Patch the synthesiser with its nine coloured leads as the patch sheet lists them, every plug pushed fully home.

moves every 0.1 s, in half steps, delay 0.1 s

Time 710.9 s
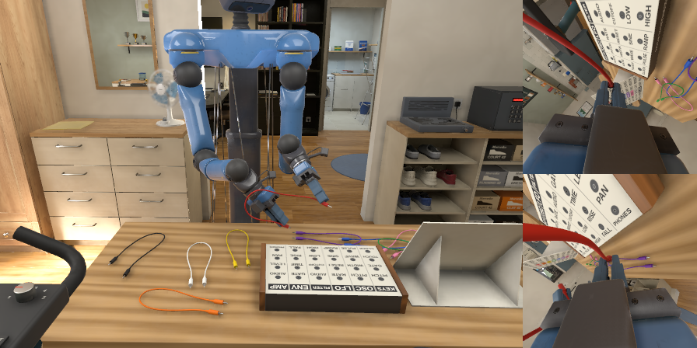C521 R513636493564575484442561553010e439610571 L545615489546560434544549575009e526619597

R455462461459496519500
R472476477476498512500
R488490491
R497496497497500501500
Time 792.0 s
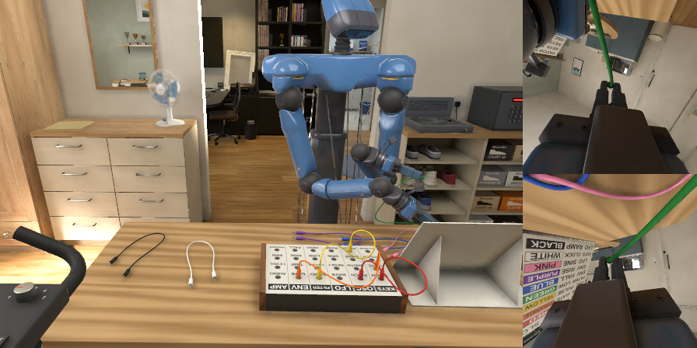C521 R650647510581550469536500593010e548637583 L643612541586524455544512589010e639643615

R500458500e500458500 L500458500e502458501
R500456500e500458500 L500456500e502458501
R500458500e500458500 L500458500e502458501
R500466500e499460502 L500466500e505458504
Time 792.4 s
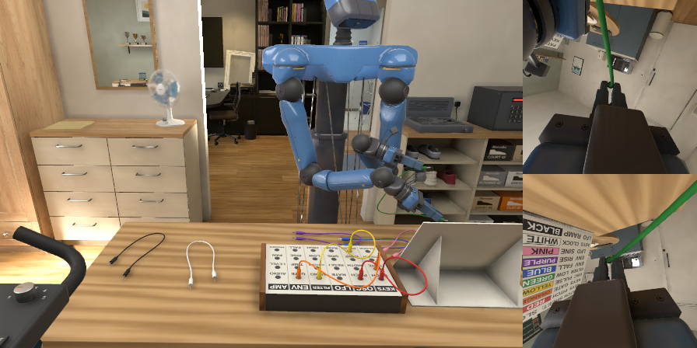C521 R650638510581550469536500593010e548628583 L643602541586524455544512589010e639634615

R500480500e499468502 L499480502e508466507
hold
R500498500 L500498500
R500498500
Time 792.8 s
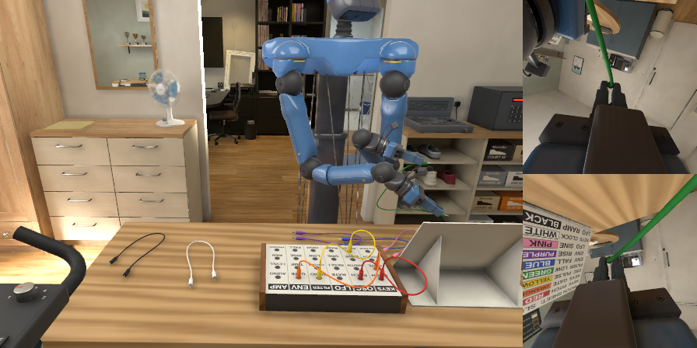C521 R650635510581550469536500593010e548621584 L643599541586524454544512589010e640627616

hold
hold
hold
hold
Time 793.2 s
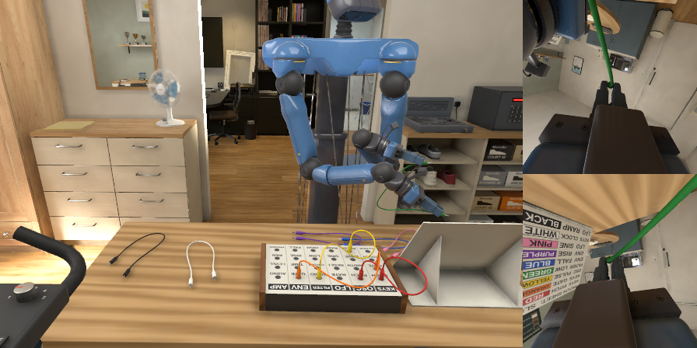C521 R650634510581550469536500593010e548621584 L643599541586524455544512589010e640627616

hold
hold
hold
hold
hold
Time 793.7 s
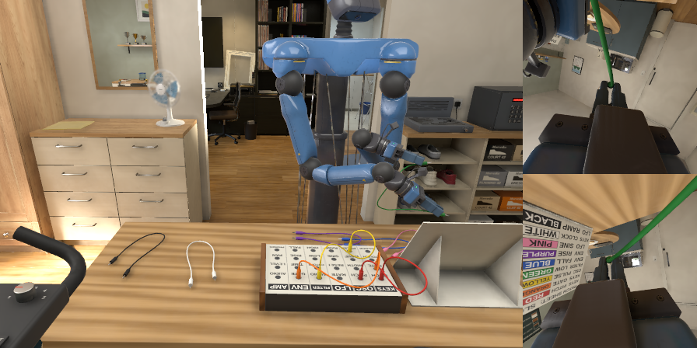C521 R650634510581550469536500593010e548621584 L643599541586524455544512589010e640627616

hold
R486486491496498505500
R469470480489496511500
R444454466483496521500
R421440455480494529500
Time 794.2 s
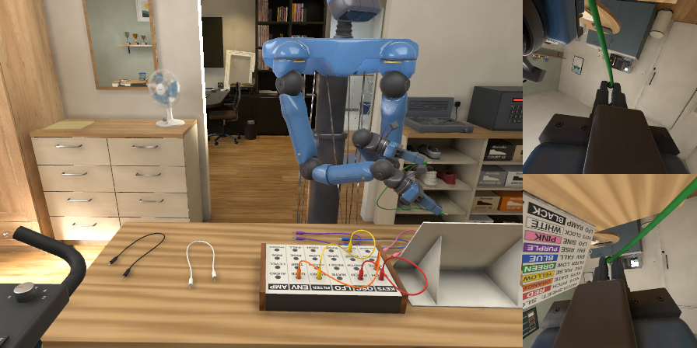C521 R647631508579552468535505594010e547621583 L643599541586524455544512589010e640627616

R406434454480494531500
R395436456481498533500 L497500497497500501500
R386444457480500535500 L486508486493502512500
R381450459481500533500 L470516472486506525500
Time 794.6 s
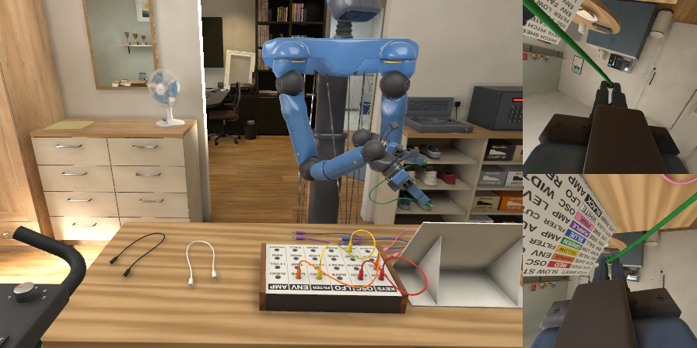C521 R627618498567564462528526592010e546619577 L643599541586524454544513589010e640627616

R376458461483502534500 L443526453478508545500
R373466462485504535500 L418532434471508564500
R371472464485504533500 L399528427470508574500
R368476465485504533500 L388522429470506578500
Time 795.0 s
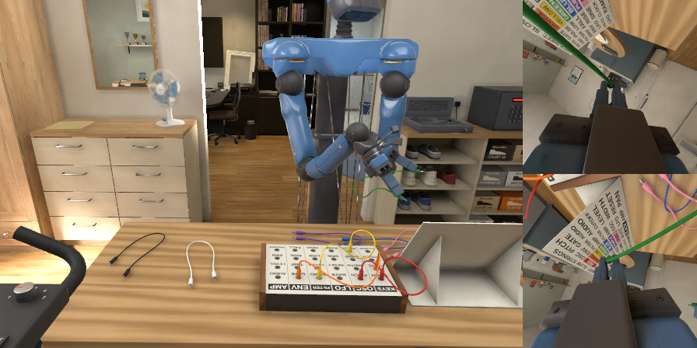C521 R600608489549572452520545587010e543618571 L631604531572542445539541583010e633628608

R367482468487504534500 L378518432476502581500
R364486474489504534500 L373514435481498578500
R365490478490502532500 L372512438489496573500
R363492482492502533500 L372512443495492569500
